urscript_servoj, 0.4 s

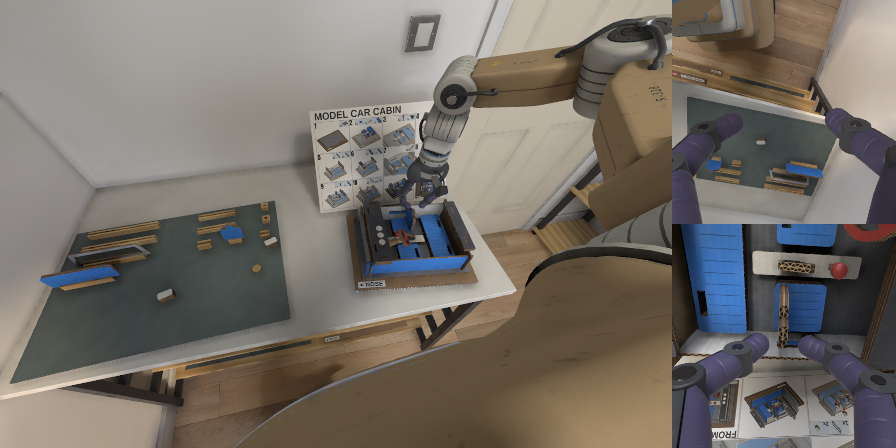R joints 100 60 -120 90 -67 4 56, 374 -465 136, 2 1 -100, 45 89 1, 21, tips 0 -19 146, 0 18 146. L joints 10 143 49 129 -76 74 68, 180 296 503, 0 1 -100, 4 100 1, 60, tips 0 39 146, 0 -38 146. Torso joints 586. Base. Head -31 52. Camera 80 -41 649, 53 -32 -78, -52 -85 0
servoj([1.7499, 1.0555, -2.1012, 1.5766, -1.1701, 0.0774, 0.9793]) # right
rq_move(213) # right
set_thumb([0.000, -0.019, 0.146]) # right
set_index([0.000, 0.018, 0.146]) # right
servoj([0.1756, 2.4971, 0.8478, 2.2564, -1.3350, 1.2862, 1.1936]) # left
rq_move(134) # left
set_thumb([0.000, 0.039, 0.146]) # left
set_index([0.000, -0.038, 0.146]) # left
set_torso([0.586])
set_base([0.000, 0.000, 0.0000])
set_head([-0.5492, 0.8996])

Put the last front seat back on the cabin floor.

servoj([1.8092, 1.0679, -2.0795, 1.5992, -1.2459, 0.0989, 0.9836]) # right
rq_move(212) # right
set_thumb([0.000, -0.020, 0.145]) # right
set_index([0.000, 0.018, 0.147]) # right
rq_move(133) # left
set_base([0.000, 0.000, -0.0001])
